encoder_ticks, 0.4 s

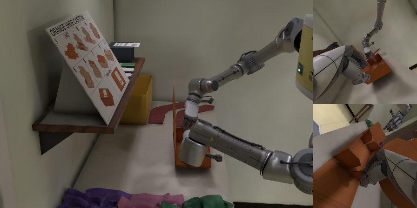R joints 17 57 -42 112 68 -44 -55, 543 -265 57, 35 -2 -94, 6 100 0, 0, tips 18 40 122, 20 53 123, 7 49 68, -11 47 60. L joints 26 42 -31 99 115 -61 -70, 536 99 153, -3 -58 -81, 4 81 -59, 26, tips 15 -29 134, 25 -72 135, 6 -72 135, -11 -73 131. Torso joints 850. Base. Camera 673 1338 803, 0 -94 -35, -100 -1 1
2241,2693,1571,3320,2822,1552,1418,0,18,40,122,20,53,123,7,49,68,-11,47,60,2344,2524,1695,3175,3352,1357,1248,26,15,-29,134,25,-72,135,6,-72,135,-11,-73,131,850,0,0,2048

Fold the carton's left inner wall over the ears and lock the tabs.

2242,2691,1569,3316,2824,1552,1415,0,18,57,115,24,35,111,7,48,68,-11,47,60,2324,2476,1711,3074,3381,1308,1143,26,16,-29,134,25,-72,135,6,-72,135,-11,-73,131,850,0,0,2048
